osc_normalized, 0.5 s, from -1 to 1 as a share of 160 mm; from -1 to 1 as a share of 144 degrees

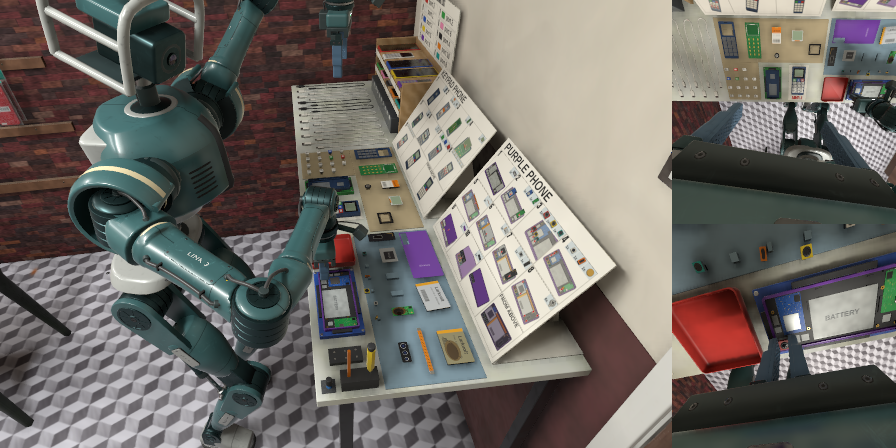R 372 -71 31, -1 0 -100, 21 -98 0, 13. L 381 263 401, 0 0 -100, 0 -100 0, 110. Base. Camera 488 -760 776, -9 75 -65, 99 11 -2

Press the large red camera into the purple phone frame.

[0.003, 0.000, -0.004, 0.000, 0.000, 0.000, 0.68, 0.000, 0.000, 0.000, 0.000, 0.000, 0.000, -1.00, 0.000, 0.000, 0.000]
